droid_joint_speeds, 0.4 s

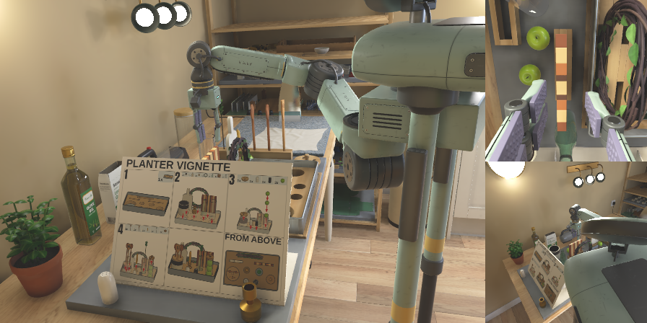R joints 52 110 -77 87 -72 105 -70, 749 -58 248, 1 -4 -100, -94 -33 0, 40. Torso joints 617. Base. Camera -44 840 625, 56 -74 -37, -81 -58 -7

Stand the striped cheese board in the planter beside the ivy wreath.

[-0.01, -0.10, -0.06, 0.01, -0.02, -0.07, 0.00, 0.66, 0.000, 0.000, 0.000, 0.000]
